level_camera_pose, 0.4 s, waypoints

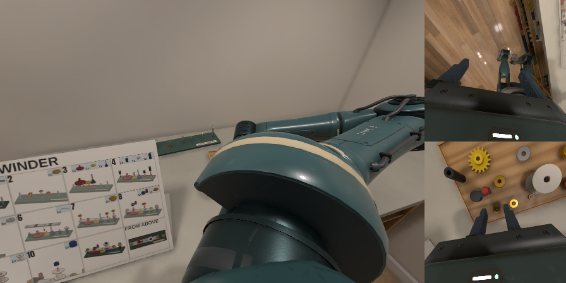R 90 431 444, -1 95 32, 100 0 2, 36. L -374 154 -242, 0 100 0, 41 0 91, 110. Base. Head -66 34. Camera 493, 0 56 83, 100 0 0
R523608361499595532600500502036 L407539190500600500541500591110 B500500500 E500500

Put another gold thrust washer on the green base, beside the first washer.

R522614361499595532600500502036
